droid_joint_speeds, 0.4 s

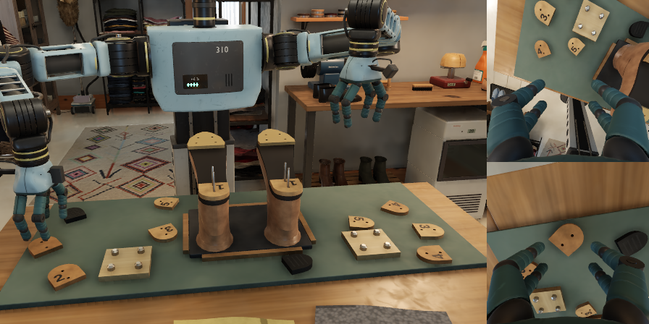R joints 93 69 -102 91 -89 82 36, 484 -398 952, -1 0 -100, -97 24 1, 65, tips 18 -41 131, 19 41 131, -19 41 131, -19 -40 131. L joints 107 58 -89 99 -79 104 -31, 470 275 1125, 0 0 -100, 28 -96 0, 66, tips 19 41 131, 19 -41 131, -19 -41 131, -19 41 131. Torso joints 730. Base. Camera 1301 -177 1383, -90 21 -37, 23 97 0

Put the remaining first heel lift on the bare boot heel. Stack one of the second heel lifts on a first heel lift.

[0.05, 0.07, -0.05, 0.04, 0.02, -0.01, -1.67, 0.40, 0.000, 0.000, 0.000, 0.000, 0.000, 0.000, 0.000, 0.000, 0.000, 0.000, 0.000, 0.000, 0.00, 0.00, 0.00, 0.00, 0.00, 0.00, 0.00, 0.41, 0.000, 0.000, 0.000, 0.000, 0.000, 0.000, 0.000, 0.000, 0.000, 0.000, 0.000, 0.000, -0.001, 0.000, 0.000, 0.000]
